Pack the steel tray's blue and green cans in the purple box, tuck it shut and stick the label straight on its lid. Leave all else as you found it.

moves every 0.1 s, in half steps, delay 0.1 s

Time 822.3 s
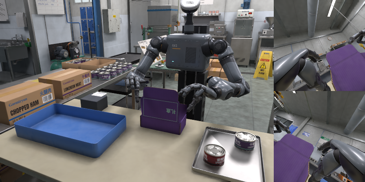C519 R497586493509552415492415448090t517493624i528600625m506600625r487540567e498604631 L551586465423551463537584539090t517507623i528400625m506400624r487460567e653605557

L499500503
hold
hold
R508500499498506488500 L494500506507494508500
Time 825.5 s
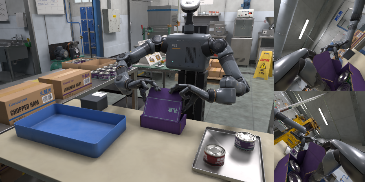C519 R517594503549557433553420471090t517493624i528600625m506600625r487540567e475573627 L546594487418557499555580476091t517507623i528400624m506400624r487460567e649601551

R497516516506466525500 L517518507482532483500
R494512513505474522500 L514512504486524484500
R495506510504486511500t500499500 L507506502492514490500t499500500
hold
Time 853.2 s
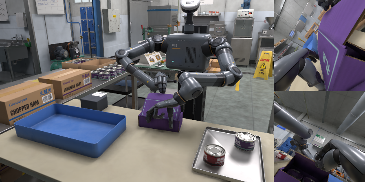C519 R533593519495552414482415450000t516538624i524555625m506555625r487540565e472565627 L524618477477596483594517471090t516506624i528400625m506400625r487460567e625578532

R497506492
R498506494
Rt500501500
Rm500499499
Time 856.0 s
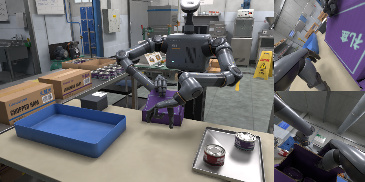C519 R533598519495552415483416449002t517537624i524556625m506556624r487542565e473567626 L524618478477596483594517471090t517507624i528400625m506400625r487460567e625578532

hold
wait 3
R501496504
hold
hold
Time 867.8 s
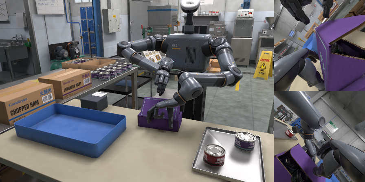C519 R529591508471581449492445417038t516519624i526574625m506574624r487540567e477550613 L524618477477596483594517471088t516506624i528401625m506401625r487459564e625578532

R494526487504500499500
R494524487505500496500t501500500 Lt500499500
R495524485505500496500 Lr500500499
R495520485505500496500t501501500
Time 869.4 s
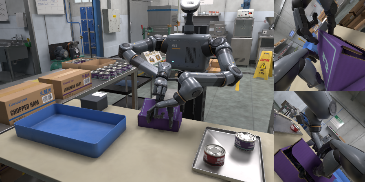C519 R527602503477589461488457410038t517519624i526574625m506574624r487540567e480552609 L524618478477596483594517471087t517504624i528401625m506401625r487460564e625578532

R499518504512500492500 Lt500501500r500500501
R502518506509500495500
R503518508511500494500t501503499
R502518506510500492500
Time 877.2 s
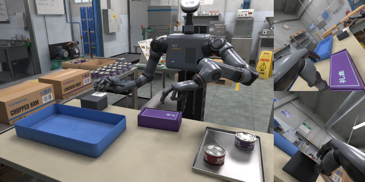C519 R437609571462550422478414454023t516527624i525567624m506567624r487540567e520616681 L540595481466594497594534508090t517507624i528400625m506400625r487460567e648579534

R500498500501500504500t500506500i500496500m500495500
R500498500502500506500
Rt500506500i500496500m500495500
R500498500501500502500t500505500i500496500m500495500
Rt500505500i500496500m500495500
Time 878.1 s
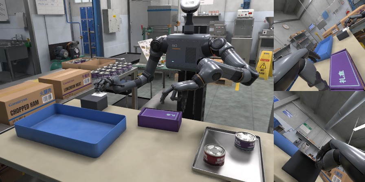C519 R437608571461550423481414454002t517538624i525558624m506556625r487540567e520616680 L540595481466594497594534508090t517507624i528400625m506400625r487460567e648579534

Ri500495500m500499499 Lt557444484i504468482m500473495r500487537
R500502500i500495500m500499499 Lt547421464i504467478m500462486r496443551
Rt501507497i500499499m500496498r500500499 Lt507418453i503473478m500466483r492403523
Rt501508498r500500497 Lt485444465m500479486r492416497
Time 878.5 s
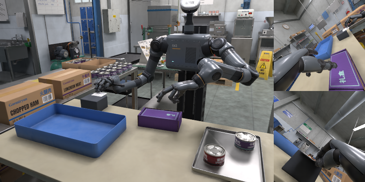C519 R437608572461550423481414454000t516540625i524555625m506555625r487540567e520616681 L540595481466594497594534508058t581441601i532367606m506366616r485428617e648579534

Lt486475484m500491492
Rt501506498r500500497 Lt490494498i499504505m500500499
Rr500501498 Lt495509508i497529523m500525514r501511507
Ri500498500r500501498 Lt487522513i493562531m500577512r505553516
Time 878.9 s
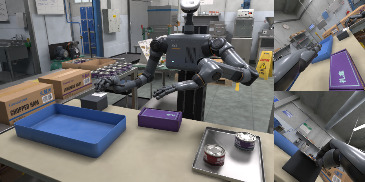C519 R437609572461550423481414454000t516541624i524556624m506554625r487540563e520616680 L540595481466594497594534508028t565402577i533361601m506354607r479363604e648579534

Lt478536510i492581520m500594480r508588490
Lt467545498i494566504m500571455r506578458
Rm500497499 Lt471535493m500529459r503542453
Lt483518494
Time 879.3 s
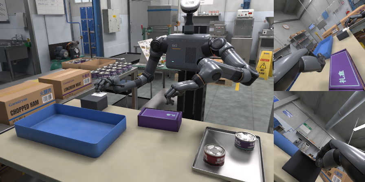C519 R437608572461550423481414454000t516541624i524555625m506554625r487541562e520616680 L540595481466594497594534508000t542434588i525439627m506450595r487450598e648579534

Ri500499499 Lt491507496i500498500m500502494
Rt501507498i500498499 Lt492504496i501494502r500500494
Rt502518494i499493497m500492496 Lt492505496i501493503
Rt504527488i499488495m500487493r500500498 Lt493504496i501491504
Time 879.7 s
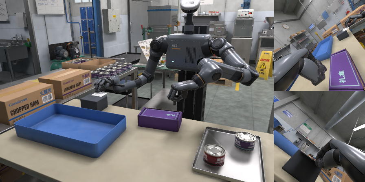C519 R437608571461550423481414454000t516541624i524555624m506554625r487541562e520616680 L540595481466594497594534508000t535452586i523463619m506456576r487460570e648579534

Rt504530486i499487494m500485492r500500497 Lt493504496i501489505
Ri499487494 Lt494504496
Rr500501498 Lt494505496i501488505
Rr500501498 Li501487505
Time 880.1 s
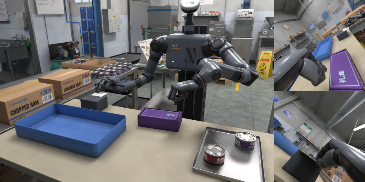C519 R437609571461550423481414453000t516543624i524554624m506554625r487541559e520616680 L540595481466594497594534508000t535454586i522466618m506456575r487460567e648579534

Lt495506496i501487505
R502496499505500509500 Lt495506496i501486506
R504494499511500522500 Lt495507496
R504494499513500527500 Lt496506496i501485506
R503492497511500528500 Lt496506496
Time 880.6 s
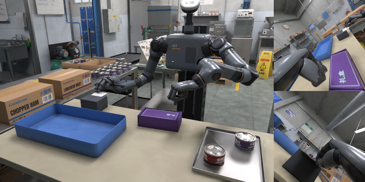C519 R437608571455550426489415449000t516543624i524554624m506553625r487542557e520616681 L540595481466594497594534508000t536455585i522465618m506456575r487460567e648579534

R503492497509500522500 Lt496506496
R502492499507500515500 Lt494506496
R502492499504500511500 Lt494505496
R502490499504500511500 Lt494505497
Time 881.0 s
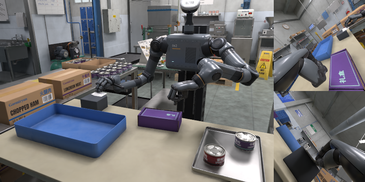C519 R437608571448548429501418443000t516543624i524554624m506553625r487542557e520616681 L540595481466594498594534508000t536456585i522465618m506456575r487460567e648579534

R502490499504500511500 Lt495505496
R502490499503500509500 Lt496505496
R502488499503500509500 Lt494505496
R502488499503498509500
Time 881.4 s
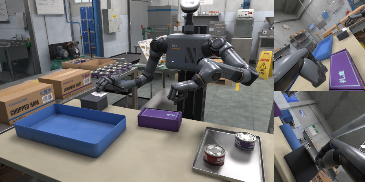C519 R438607571445547431507420440000t516542624i524554624m506553625r487542557e520616681 L540595481466594498594534508000t536456585i522465618m506456575r487460567e648579534

R502490499503498508500e501500496 Lt495505496
Re503502495
Lt494505496
R501494504
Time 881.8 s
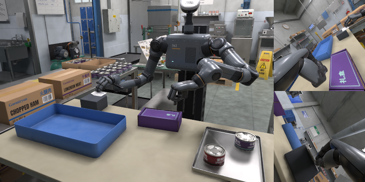C519 R437606570443546432511422438000t516542624i524554624m506553625r487542557e519616680 L540595481466594498594534508000t536456585i522465618m506456575r487460567e648579534

hold
R501492504 Lt495505496
R502502499
R501502497501500502500 Lt494505496
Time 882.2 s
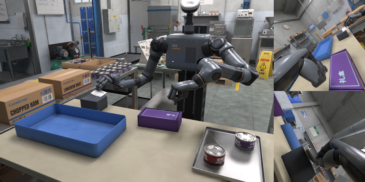C519 R438605571443545431511422439000t516543624i524555624m506553625r487542557e519616681 L540595481466594497594534508000t536456585i522465618m506456575r487460567e648579534

R499498498 Lt494505495
R500496500501500502500 Lt495505496
R503496501
R500496500503500501500t506527487i499486494r500501499
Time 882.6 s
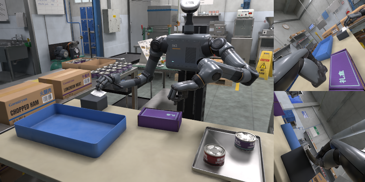C519 R438604570442545432512422439000t516543624i524555624m506553625r487542557e519616681 L540595481466594497594534508000t536456585i522465618m506456575r487460567e648579534

R500496500 Lt494505495
R500496500501500502500 Lt494505496
R500496500501500502500 Lt495505496
R500494500501500502500
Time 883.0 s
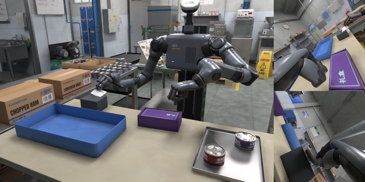C519 R438604570442545432513423438000t517543624i524555624m506553625r486543556e518615682 L540595481466594497594534508000t536456585i522465618m506456575r487460567e648579534

R500496500501500502500 Lt494505495
R500496500501500502500
R500496500501500502500 Lt494505496
Lt495505495
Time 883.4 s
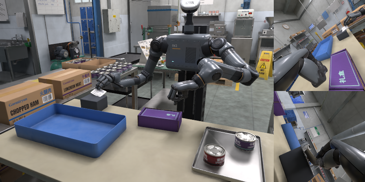C519 R438603570441544432514423437000t517543624i524555624m506553625r486543556e517615682 L540595481466594497594534508000t536456585i522465618m506456575r487460567e648579534

Lt496505496
Lt494505495
hold
R500498500 Lt495505495
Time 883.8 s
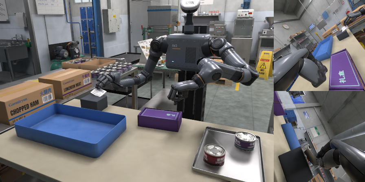C519 R438602570441544432515423437000t517543624i524555624m506553625r486543556e517615682 L540595481466594497594534508000t536456584i522465618m506456575r487460567e648579534

R500486500506500498500 Lt495505496
R501470497513502496500e431448552 Lt494505495
R501460497515502495500e401412571 Lt494504496
R501456497515500495500e383376573 Lt494505495
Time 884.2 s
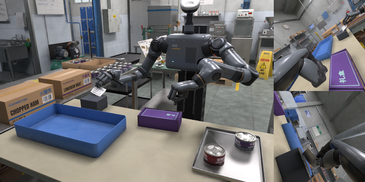C519 R438597570442551436512428432000t517543624i524555624m506553625r486543556e504604692 L540595481466594497594534508000t536456585i522465618m506456575r487460567e648579534

R520462479513498496500 Lt495505496
R553470449504494494500
R575484427498494494500e426416474 Lt494504496
R585498419494494496500e446460451 Lt494505495
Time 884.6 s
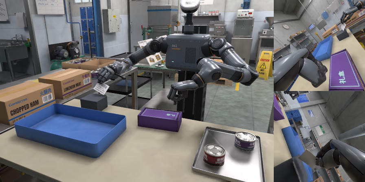C519 R445592563446556438511431428000t517543624i524555624m506553625r486543556e487584697 L540595482466594497594534508000t536456585i522465618m506456575r487460567e648579534

R586506417491494497500e468508435 Lt495505496
R590508415489492497500e484538427 Lt495505495
R590506415489492497500 Lt496505496
R592506415491492497500 Lt494505495
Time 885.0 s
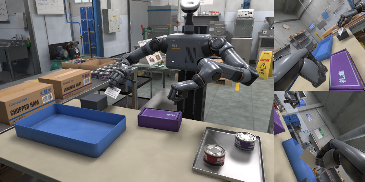C519 R467593542450553431512425435000t517543624i524555624m506553625r486543556e479585680 L540595481466594497594534508000t536456584i522465618m506456575r487460567e648578534

R591508413491492497500e513558411
R591508413491492497500e520556409 Lt495505495
R591508419491494497500e530552412
R593508425488494496500e538548418 Lt493505495
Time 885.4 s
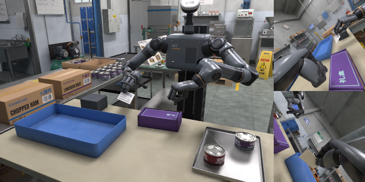C519 R484595526455549426513421440000t517543624i524555624m506553625r486543556e482594665 L540595481466594497594534508000t536456584i522465618m506456575r487460567e648579534

R592510436489494497500e541542427 Lt494504496
R585510451492496501500e539534441 Lt494505495
R576510462492498503500e537526452 Lt495505495
R576510468491498503500e538522456
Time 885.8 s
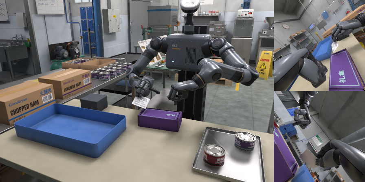C519 R503597513457544421514417446000t517543624i524555624m506553625r486543556e490603649 L540595481466594497594534508000t536456584i522465618m506456575r487460567e648579534

R575512473491500503500e537518460 Lt493505495
R572512476492500503500 Lt494505495
R555508482494498502500 Lt494504496
R532504489 Lt495505495
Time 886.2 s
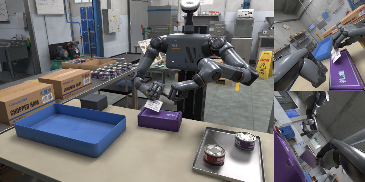C519 R518599507456538418516414451000t517543624i524555624m506553625r486543556e498608640 L540595481466594497594534508000t536456584i522465618m506456575r487460567e648578534

R511502496 Lt496504496
Rt504527487 Lt494505495
hold
R500500500 Lt494504496
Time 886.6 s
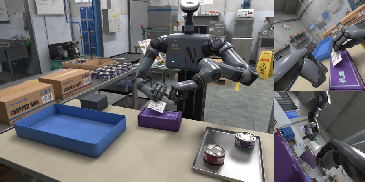C519 R521599506457537418517414452000t516543624i524555624m506553625r486543556e500608638 L540595481466594497594534508000t536457584i522465618m506456575r487460567e648578534

Lt494504495
R499504498504504492500 L497504505503496501500t495503496
R499512496511510477500 L491512511506488504500t497503497i501493502
R501520496519512468500 L486520515510480505500i501493502
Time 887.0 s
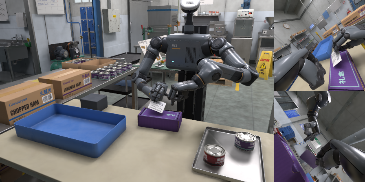C519 R521600506457541420512414450000t516543624i524555624m506553625r486543556e501609638 L539596482465594498593535511000t531459581i523454623m506456575r487460567e648579534

R501522496520512466500 L486522515510478505500
R496524495519510468500 L484522516510478505500t499502498i500495502
R497524497514506472500 L483522518510478505500t498500498i500498501
R496522499511502477500e507504496 L483522518510478505500t498499498
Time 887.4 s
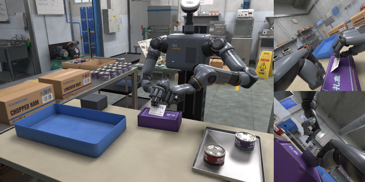C519 R521607505465563431486423437000t516543624i524555624m506553625r486543556e511613636 L535601486462592500588537531000t529459582i524449625m506456575r487460567e650585538

R496520499510502480500e503502497 L485520518509480503500t498499498i500502499
R497516499508502485500e503500497 L489516512508484504500t497498498
R500510500505502490500 L494508506
R500504500
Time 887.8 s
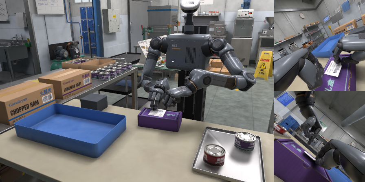C519 R520610505472570435477429434000t516543624i524555624m506553625r486543556e511613636 L533604488459591500583537542000t526458581i523454623m506456575r487460567e649589540

L500500500500498500500
L500500500t500499498
hold
hold
R502498499505494515500 L491504505506502500500
